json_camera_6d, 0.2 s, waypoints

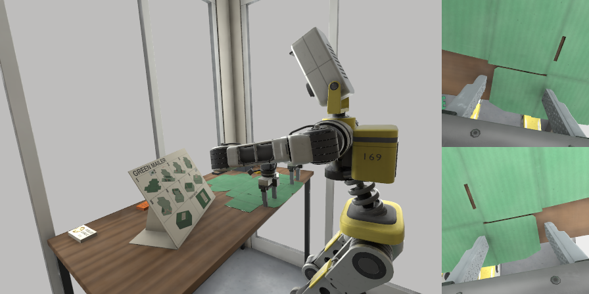R 425 191 1203, 4 99 12, 64 -12 76, 80. L 227 244 967, 11 97 21, 63 -23 74, 79. Base. Camera 438, -7 -98 -17
{"right": {"position": [0.425, 0.191, 1.203], "rotation": [-0.771, -0.051, 0.635, 0.636, -0.118, 0.763], "gripper": 0.080}, "left": {"position": [0.227, 0.244, 0.967], "rotation": [-0.768, -0.054, 0.639, 0.632, -0.229, 0.740], "gripper": 0.079}, "base": [0.000, 0.000, 0.000]}

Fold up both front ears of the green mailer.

{"right": {"position": [0.425, 0.200, 1.203], "rotation": [-0.771, -0.054, 0.634, 0.636, -0.118, 0.763], "gripper": 0.080}, "left": {"position": [0.228, 0.254, 0.969], "rotation": [-0.768, -0.054, 0.638, 0.632, -0.229, 0.741], "gripper": 0.079}, "base": [0.000, 0.000, 0.000]}
